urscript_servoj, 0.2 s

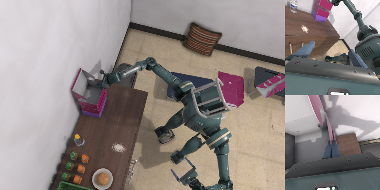R joints 119 69 -113 76 65 -70 -126, 563 -604 1055, 48 -47 -74, -71 -70 -1, 2. L joints 32 58 -4 109 -48 84 -28, 386 215 1092, 0 -95 -31, -94 -11 32, 110. Torso joints 337. Camera 847 225 2602, -31 -33 -89, -85 52 9
servoj([2.0806, 1.2057, -1.9673, 1.3211, 1.1419, -1.2227, -2.1918]) # right
rq_move(251) # right
servoj([0.5570, 1.0077, -0.0666, 1.9082, -0.8412, 1.4604, -0.4830]) # left
rq_move(0) # left
set_torso([0.337])

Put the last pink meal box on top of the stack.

servoj([2.0517, 1.1644, -1.9588, 1.2237, 1.1693, -1.1847, -2.2387]) # right
rq_move(247) # right
